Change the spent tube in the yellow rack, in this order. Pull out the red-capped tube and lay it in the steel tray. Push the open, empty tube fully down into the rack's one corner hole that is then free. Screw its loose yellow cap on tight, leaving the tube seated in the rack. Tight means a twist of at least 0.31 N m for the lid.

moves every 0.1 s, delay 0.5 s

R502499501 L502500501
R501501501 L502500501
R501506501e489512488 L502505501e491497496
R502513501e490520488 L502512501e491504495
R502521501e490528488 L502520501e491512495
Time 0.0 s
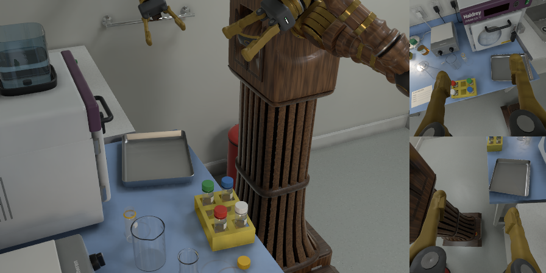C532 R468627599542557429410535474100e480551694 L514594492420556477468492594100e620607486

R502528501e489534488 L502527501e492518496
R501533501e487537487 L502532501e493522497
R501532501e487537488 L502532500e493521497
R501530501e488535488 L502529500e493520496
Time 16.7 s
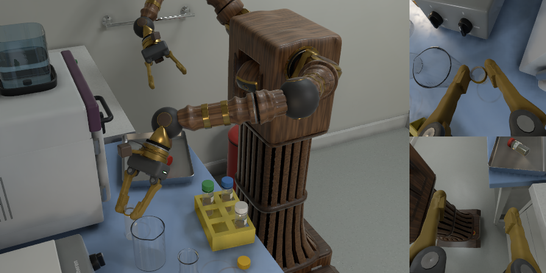C532 R468664599542557429410535474100e479588694 L457669442463571440414499551025e556619486

L556465499501471499500e496489507
L564480499500471499500
L568496499499471499500
L569509498498472498500
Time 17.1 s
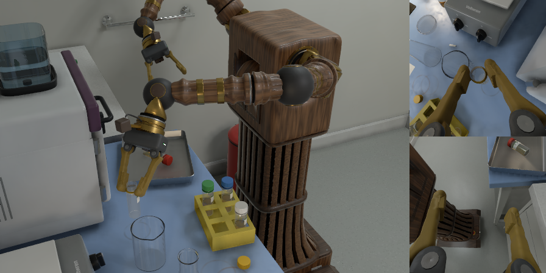C532 R468664599542557429410535474100e479588694 L462652442479574436405499530025e552611490

L567520498497473498500
L562528499497474498500e507515491
L554534499497478499500
L545536499497483499500
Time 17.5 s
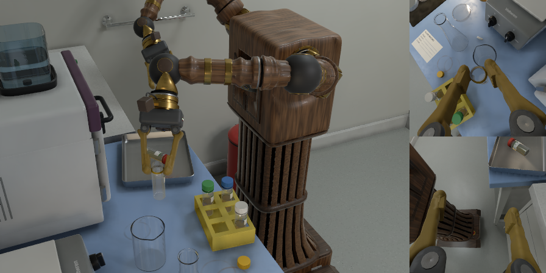C532 R468664599542557429410535474100e479588694 L480643442500574433400499500025e559607490

L535533499498489499500
L525526500499493500500
L516517501
L510509501500498500500
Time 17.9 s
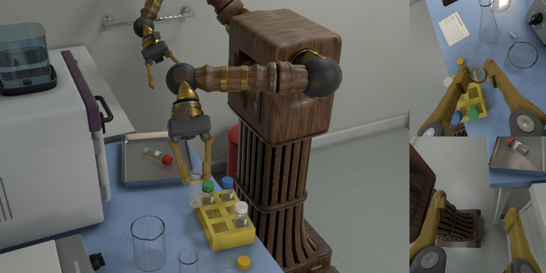C532 R468664599542557429410535474100e479588694 L499650442519572433404500472025e568609486

hold
hold
hold
L502499501
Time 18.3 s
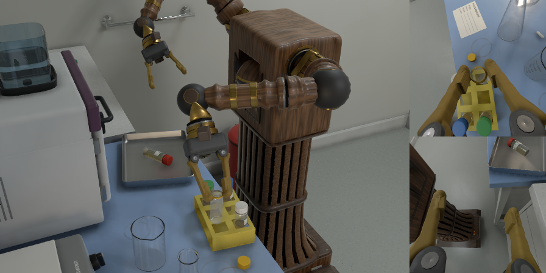C532 R468664599542557429410535474100e479588694 L507660441526571434407500463025e572613484

L502499501
L503501501
L504503500
L504505500
L503506500
L503506501
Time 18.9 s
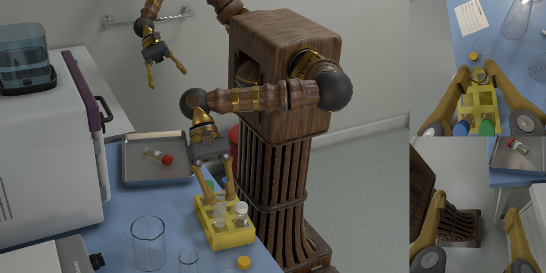C532 R468664599542557429410535474100e479588694 L508661441527571434407500462025e573614483

L502506501
L502506501
L502506501
hold
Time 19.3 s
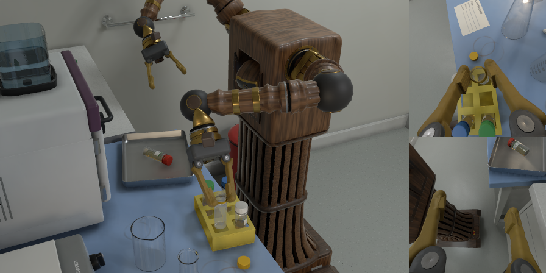C532 R468664599542557429410535474100e479588694 L509662441527571434407500462025e573614483

hold
hold
hold
L503507500
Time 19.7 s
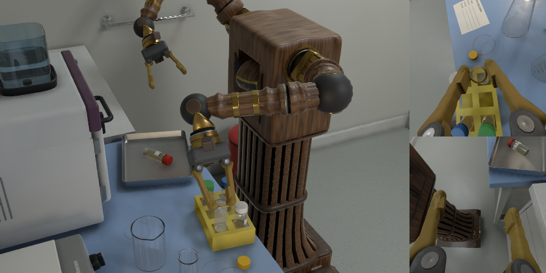C532 R468664599542557429410535474100e479588694 L509665441527571434407500462025e573615483

L503514500
L503519500e481512500
L501519501500501500500e481510501
L495513503500505500500e480507502
L487507506500509500500e479502504
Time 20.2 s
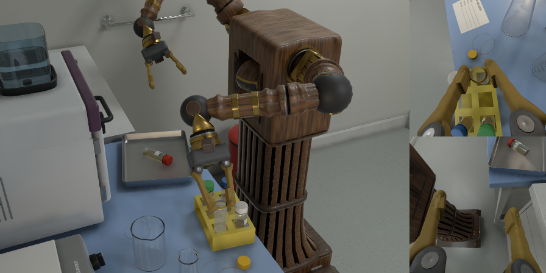C532 R468664599542557429410535474100e479588694 L509666441527571434407500462025e573615483

L478502509500515500500e479501504
L472500511500520501500
L469499513500524501500
L468499516500525500500
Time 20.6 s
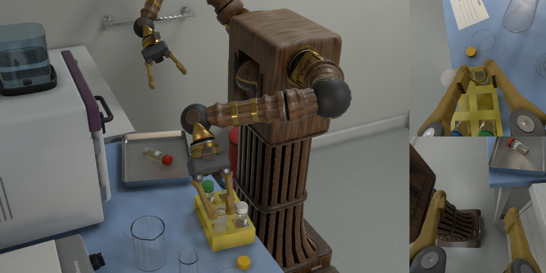C532 R468664599542557429410535474100e479588694 L508672441526570434407500463025e572618482

L469499519500526500500
L471499522500526500500
L474499526500526500500e489502502
L477499530500526500500e491503501
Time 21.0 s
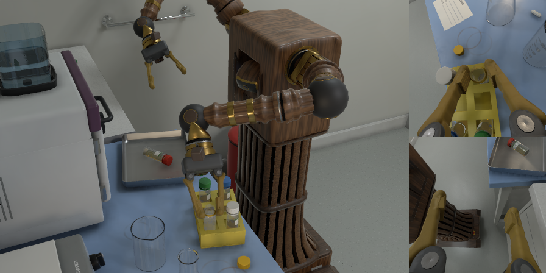C532 R468664599542557429410535474100e479588694 L500673444513570430402500482025e571617483

L482499534500525500500
L488499537500525500500
L494499539500524500500
L500499539501523500500
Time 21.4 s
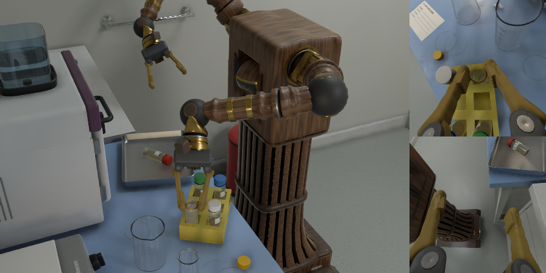C532 R468664599542557429410535474100e479588694 L490673450493570429401500510025e571616483

L504499537501520500500
L508499534501518500500
L510499531500516500500e505506498
L511500528500514500500
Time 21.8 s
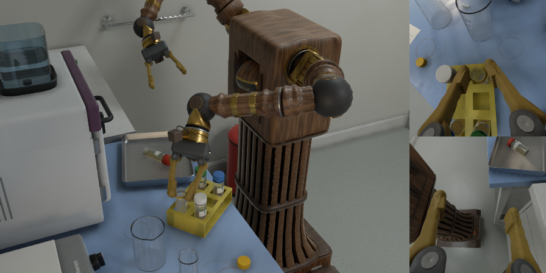C532 R468664599542557429410535474100e479588694 L484673461473570434407500537025e574617482

L511499525500512500500
L510500522500511500500
L507500514
L504502506
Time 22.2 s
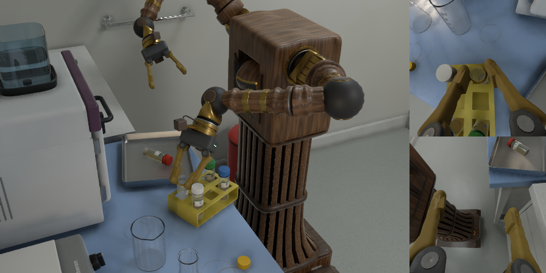C532 R468664599542557429410535474100e479588694 L485672473460570441417500556025e581618481

hold
L502502500
hold
hold
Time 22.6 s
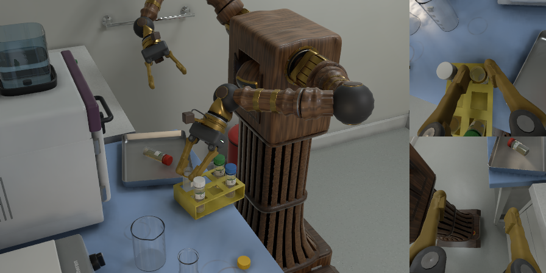C532 R468664599542557429410535474100e479588694 L488673480453570447425500566025e585621480

L501499501500500500500
hold
hold
L502499500
